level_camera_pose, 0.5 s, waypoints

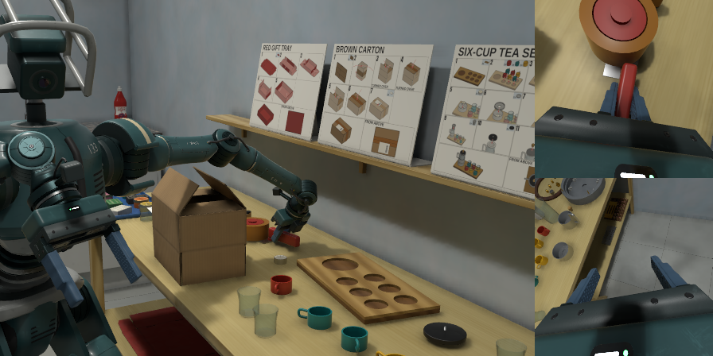R -214 314 773, 55 74 -38, -57 0 -82, 90. L 42 595 1860, -37 81 46, 78 0 63, 22. Base. Camera 616, 0 21 98, 100 -1 0
R446579443555574462443500418090 L510649715463581546578500563022 B500500500

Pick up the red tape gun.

L510640714462581546578501563000
